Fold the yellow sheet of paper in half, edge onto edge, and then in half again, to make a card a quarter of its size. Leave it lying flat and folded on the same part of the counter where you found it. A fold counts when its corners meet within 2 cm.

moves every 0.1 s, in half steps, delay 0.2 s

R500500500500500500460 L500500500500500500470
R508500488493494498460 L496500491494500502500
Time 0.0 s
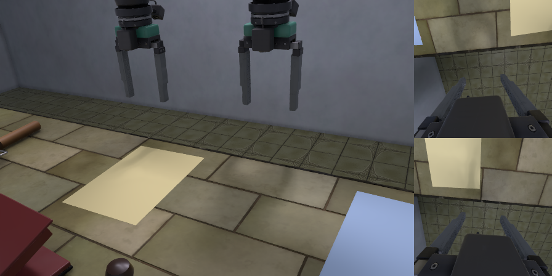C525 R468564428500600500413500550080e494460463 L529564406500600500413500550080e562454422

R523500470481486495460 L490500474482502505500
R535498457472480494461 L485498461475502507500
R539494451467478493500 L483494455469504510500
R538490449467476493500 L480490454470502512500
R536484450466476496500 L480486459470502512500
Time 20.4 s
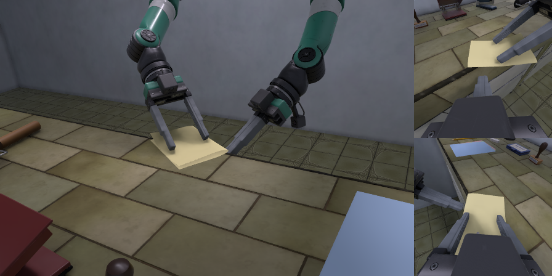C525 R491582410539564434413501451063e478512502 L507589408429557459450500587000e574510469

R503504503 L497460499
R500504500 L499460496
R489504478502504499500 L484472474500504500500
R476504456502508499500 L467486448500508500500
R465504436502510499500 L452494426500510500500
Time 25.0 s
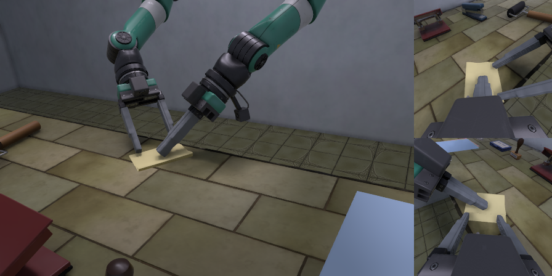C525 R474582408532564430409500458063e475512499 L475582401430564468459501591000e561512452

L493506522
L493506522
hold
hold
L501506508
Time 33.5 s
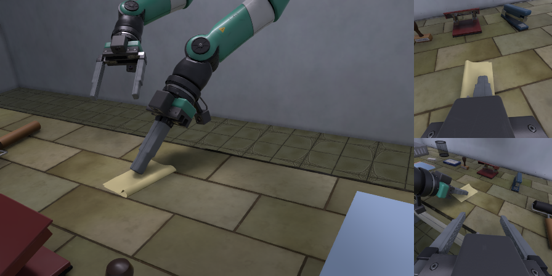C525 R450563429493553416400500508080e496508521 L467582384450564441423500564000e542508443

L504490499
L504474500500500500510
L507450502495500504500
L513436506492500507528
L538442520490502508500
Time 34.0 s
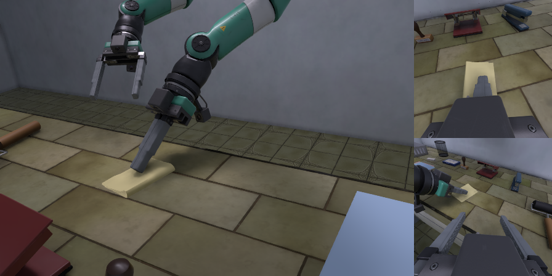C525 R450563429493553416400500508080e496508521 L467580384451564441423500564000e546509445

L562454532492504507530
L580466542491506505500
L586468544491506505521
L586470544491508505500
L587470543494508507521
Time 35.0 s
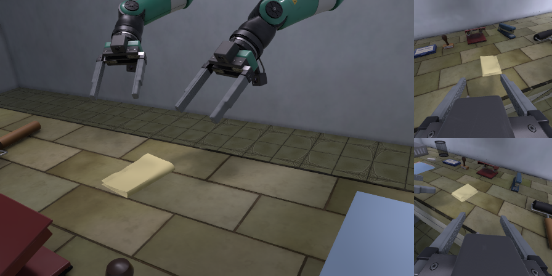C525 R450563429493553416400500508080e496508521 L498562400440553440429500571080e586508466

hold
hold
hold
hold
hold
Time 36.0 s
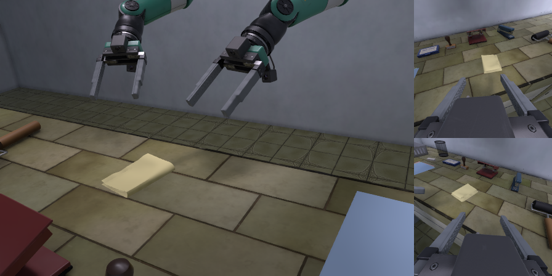C525 R450563429493553416400500508080e496508521 L499561401440552439429500571080e586508467

hold
hold
hold
hold
hold
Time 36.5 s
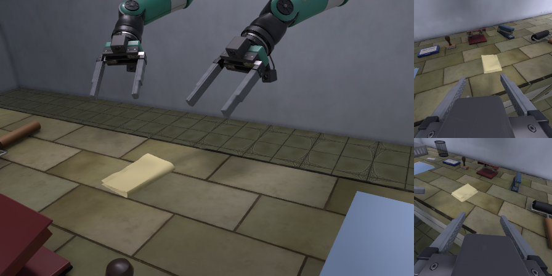C525 R450563429493553416400500508080e496508521 L499561401440552439429500571080e586508467

done
